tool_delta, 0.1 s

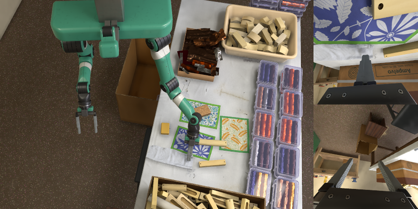R -374 1687 759, 4 71 -71, 100 0 6, 80. L 189 1812 645, -11 73 -67, 99 -1 -17, 0. Base. Camera 1845, 0 88 48, 100 0 0

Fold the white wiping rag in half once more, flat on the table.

R500500500500500500500 L512502512500501499501 B500500500
